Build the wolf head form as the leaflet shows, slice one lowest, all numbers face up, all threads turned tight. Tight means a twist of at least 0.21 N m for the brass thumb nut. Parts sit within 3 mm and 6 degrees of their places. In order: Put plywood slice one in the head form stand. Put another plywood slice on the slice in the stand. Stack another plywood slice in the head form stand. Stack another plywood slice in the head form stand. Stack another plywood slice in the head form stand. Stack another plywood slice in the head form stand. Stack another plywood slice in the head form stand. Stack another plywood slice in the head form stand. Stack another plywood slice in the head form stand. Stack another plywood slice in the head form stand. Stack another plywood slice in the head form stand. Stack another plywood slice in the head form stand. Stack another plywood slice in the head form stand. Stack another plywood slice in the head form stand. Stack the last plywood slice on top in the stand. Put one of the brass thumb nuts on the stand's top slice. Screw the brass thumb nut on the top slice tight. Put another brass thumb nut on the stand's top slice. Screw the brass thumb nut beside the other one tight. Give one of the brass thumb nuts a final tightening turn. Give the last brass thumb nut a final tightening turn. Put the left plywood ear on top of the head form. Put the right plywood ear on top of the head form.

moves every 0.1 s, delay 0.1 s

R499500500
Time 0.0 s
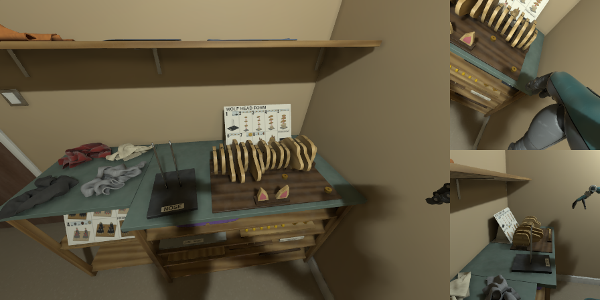C534 R618570289500600501500499600096t515488623i521606624m504606625r487607622l472604602e609541186 E499535

hold
Ri501500500r500489501l500498501
Ri502500500m501500500r500458494l502476507
Ri502500500m502500500r502437467l506446496
Rm502500500r503451448l507440468
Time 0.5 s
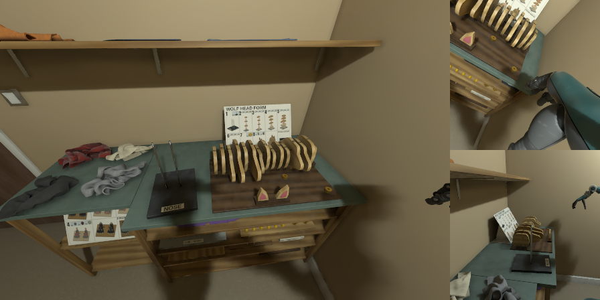C534 R619570288500600501500499600096t515488623i523605624m505606625r487575620l473588608e609541186 E499535

Rl505463455
Rl501490466
Rl500500486
Ri500498501r500500495l500501494
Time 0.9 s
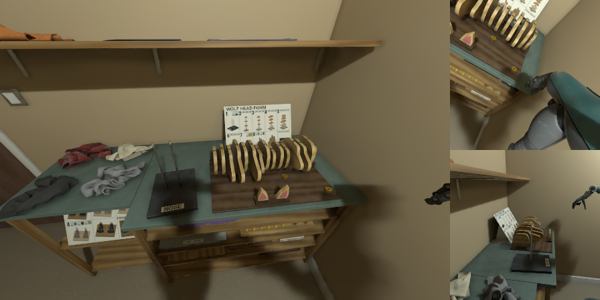C534 R619570288500600501500499600096t515488623i523606624m506606625r490540571l478538564e609541186 E499535

R499499501t500506501i500491501m500494500
R498498501t500511501i500486501m500488500
R498498500t500512501i501488500m500488500
Rt500513500i501490500m500488500
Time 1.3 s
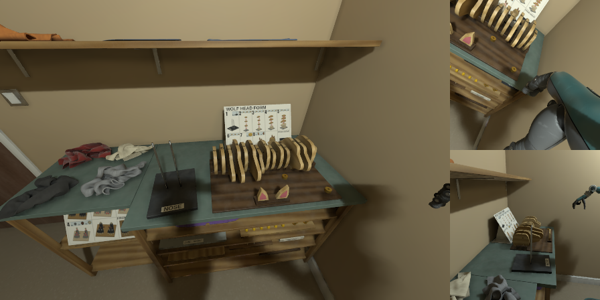C534 R618569289500600501500499600084t515496624i523593626m506597625r490540566l479539560e609541186 E499535

R499499500t500512500i500489500m500488500
Rt500513500i500489500m500488500
Rt500513500i500489500m500488500
Rt500511500i500488500m500488500
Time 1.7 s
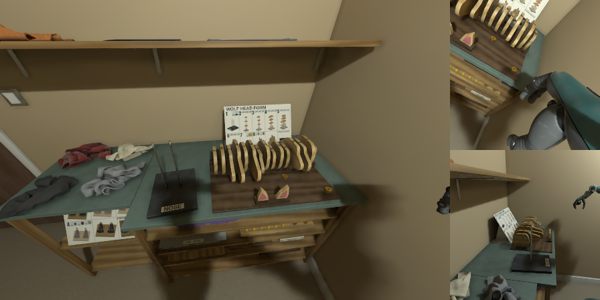C534 R618569288500600501500499600055t515512624i524580626m506582625r490540566l479539560e609541186 E499535

Rt500510500i500487500m500488500
R498499501t500509500i500494500m500489500
Rt500508500i500496500m500495500
Rt500503500m500497500
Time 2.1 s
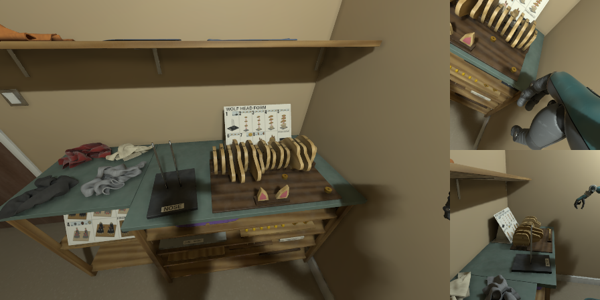C534 R618569289500600501500499600028t515524624i524568626m506568626r490540566l479539560e609541186 E499535

Ri500497500
Rt500505499i499496499m500496499r500500499l500500499
Rt500501500i500500499m500499500r500501500
R499496500i500501500e500497500
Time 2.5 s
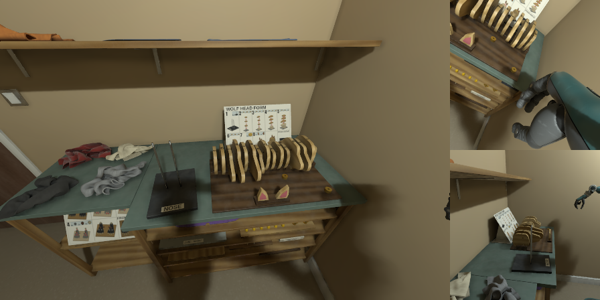C534 R618569289500600500500500600021t515529624i523564625m506565625r490540566l478539559e609541186 E499535

R499491500e500491500
R498485500l501500501e500485500
R498479500e501482501
R499474500r500499500e501479501
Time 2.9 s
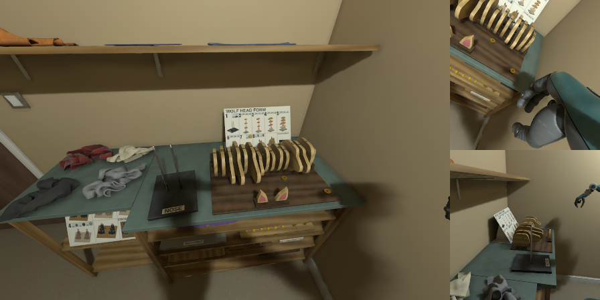C534 R618569289500600500500500600023t515528624i524566625m506565625r490541566l479539560e609542186 E499535

R499472501e501477502
R499476500e501478501
R499479500e500479500
R499479500e500480500
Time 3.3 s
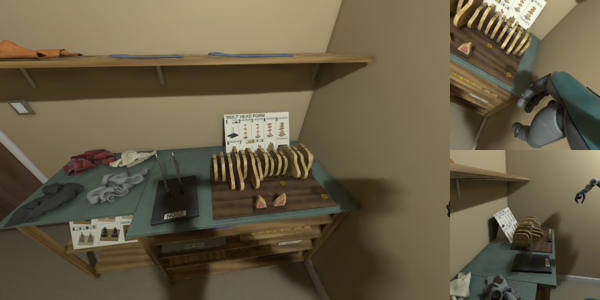C534 R618568289500600501500499600023t515528624i524566625m506565625r490540566l479539560e609542186 E499535

R498480500e501481501
R498480500e501480500
R499477501e501478501
R499477501e500477500
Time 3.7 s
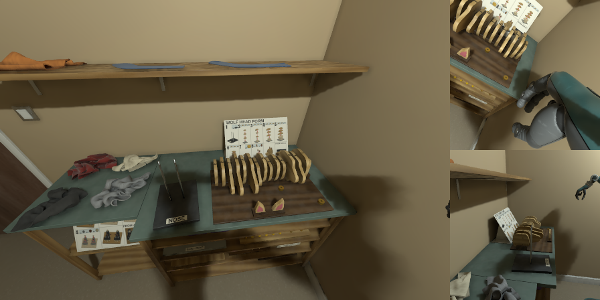C534 R618568289500600500500500600023t515528624i524566625m506565625r490540566l479539560e609542186 E499535

R499479500e500479500
R499479500e500481500
R499481500e501483501
R498481500e501482500
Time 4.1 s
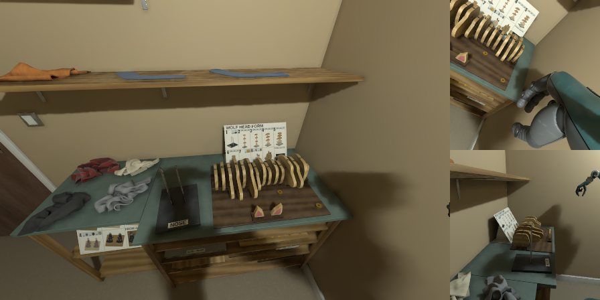C534 R618567289500600501500499600023t515528624i524566625m506565625r490540566l479539560e609541186 E499535

R498478500e500479500
R498480500e500480500
R499484501e500481500
R499489501e500485500
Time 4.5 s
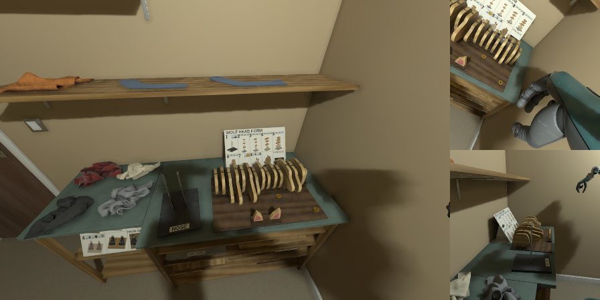C534 R618568289500600501500499600023t515528624i524566625m506565625r490540566l479539560e609542186 E499535

hold
hold
hold
hold
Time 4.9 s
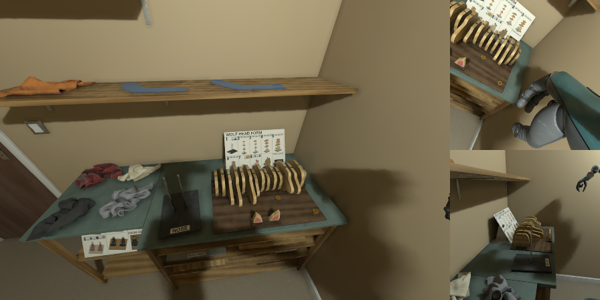C534 R618569289500600500500500600023t515528624i524566625m506565625r490540566l479539560e609540186 E499535

hold
R498500501
R498502504500498500500
R497505510500494499500
R496509517501490499500
R495514523501486499500
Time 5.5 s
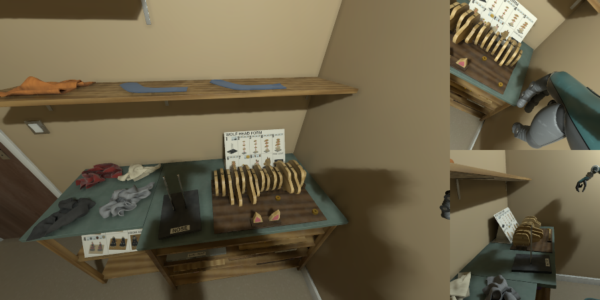C534 R618570291500600501496499600023t515528624i524565625m506565625r490540566l479539560e610541188 E499535

R492518529501483499500
R489521536502479498500
R484525541504476498500
R480529545505474497500
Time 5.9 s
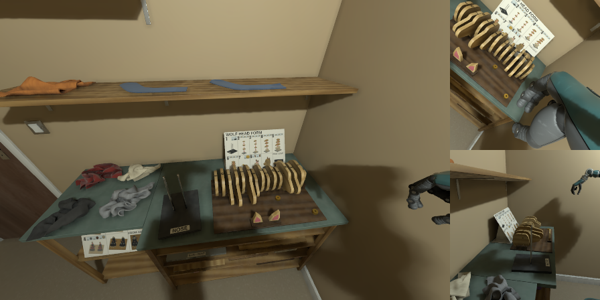C534 R615577303502600503471498596023t515528624i524565625m506565625r490540566l479539560e617545200 E499535

R476531548505473496500
R470533549506472496500
R465534549507471495500
R461533547508471495500
